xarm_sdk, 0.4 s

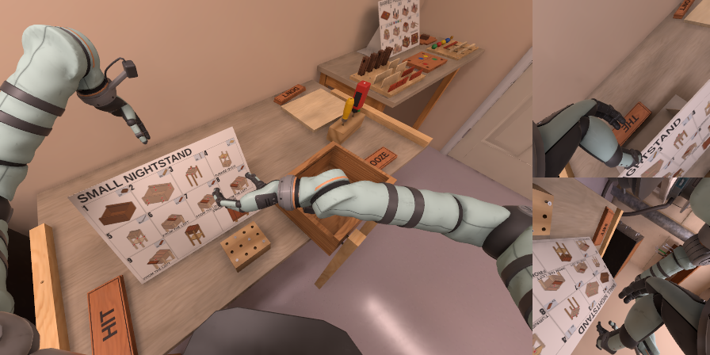R 393 122 1006, 65 71 -26, -74 67 0, 63, tips 13 1 104, 18 77 105, 4 78 105. L 489 369 1032, -28 -40 -87, -69 -55 48, 46, tips 13 -10 105, 18 -68 105, 4 -69 105. Base. Head 8 44. Camera 136 13 1367, 62 10 -78, 13 -99 -2
right.set_servo_cartesian([392.9, 122.0, 1005.7, 179.8, 74.7, -132.6])
right.set_gripper_position(668)
right.move_thumb(13.2, 1.4, 104.1)
right.move_index(17.7, 77.1, 105.4)
right.move_middle(3.7, 77.7, 105.2)
left.set_servo_cartesian([488.5, 369.5, 1031.9, 151.2, -7.1, -47.7])
left.set_gripper_position(482)
left.move_thumb(13.1, -10.3, 104.7)
left.move_index(18.1, -68.5, 105.1)
left.move_middle(3.8, -68.7, 105.3)
base.move(0.0, 0.0, 0.0)
head.move(7.8, 44.4)

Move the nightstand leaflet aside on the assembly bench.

right.set_servo_cartesian([393.0, 121.9, 1005.6, 179.8, 74.8, -132.6])
right.set_gripper_position(672)
right.move_index(17.7, 77.2, 105.4)
right.move_middle(3.7, 77.5, 105.2)
left.set_servo_cartesian([489.2, 356.3, 1014.6, 149.8, 0.4, -47.4])
left.set_gripper_position(484)
left.move_thumb(13.1, -10.0, 104.8)
left.move_index(18.0, -68.4, 105.0)
left.move_middle(4.4, -68.6, 105.3)
base.move(0.0, 0.3, 0.0)
